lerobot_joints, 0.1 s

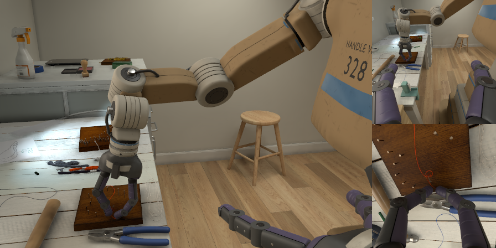R joints 52 17 -32 57 -84 -60 -62, 503 -255 786, 21 -2 -98, -93 30 -20, 4, tips 0 -10 146, 0 10 147. L joints 14 52 -16 123 -55 28 138, 285 119 1011, 0 -98 -17, -100 0 1, 126, tips 0 75 146, 0 -74 147. Torso joints 498. Camera 454 402 1210, -16 -93 -32, -98 17 0
{"right_j1.pos": 51.9, "right_j2.pos": 16.7, "right_j3.pos": -31.6, "right_j4.pos": 57.2, "right_j5.pos": -84.0, "right_j6.pos": -59.5, "right_j7.pos": -62.3, "right_grip.pos": 3, "right_thumb_x.pos": 0.0, "right_thumb_y.pos": -10.1, "right_thumb_z.pos": 145.9, "right_index_x.pos": 0.0, "right_index_y.pos": 10.3, "right_index_z.pos": 146.9, "left_j1.pos": 13.6, "left_j2.pos": 51.9, "left_j3.pos": -15.7, "left_j4.pos": 123.4, "left_j5.pos": -55.2, "left_j6.pos": 28.0, "left_j7.pos": 137.9, "left_grip.pos": 100, "left_thumb_x.pos": 0.0, "left_thumb_y.pos": 74.6, "left_thumb_z.pos": 146.0, "left_index_x.pos": 0.0, "left_index_y.pos": -74.1, "left_index_z.pos": 146.5, "t1.pos": 497.6}

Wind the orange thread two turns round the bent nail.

{"right_j1.pos": 55.2, "right_j2.pos": 21.7, "right_j3.pos": -45.6, "right_j4.pos": 62.2, "right_j5.pos": -83.5, "right_j6.pos": -47.1, "right_j7.pos": -56.1, "right_grip.pos": 13, "right_thumb_x.pos": 0.0, "right_thumb_y.pos": -10.4, "right_thumb_z.pos": 146.0, "right_index_x.pos": 0.0, "right_index_y.pos": 23.9, "right_index_z.pos": 150.8, "left_j1.pos": 13.5, "left_j2.pos": 51.9, "left_j3.pos": -15.7, "left_j4.pos": 123.3, "left_j5.pos": -55.2, "left_j6.pos": 28.0, "left_j7.pos": 137.8, "left_grip.pos": 100, "left_thumb_x.pos": 0.0, "left_thumb_y.pos": 74.6, "left_thumb_z.pos": 146.0, "left_index_x.pos": 0.0, "left_index_y.pos": -74.1, "left_index_z.pos": 146.5, "t1.pos": 498.1}
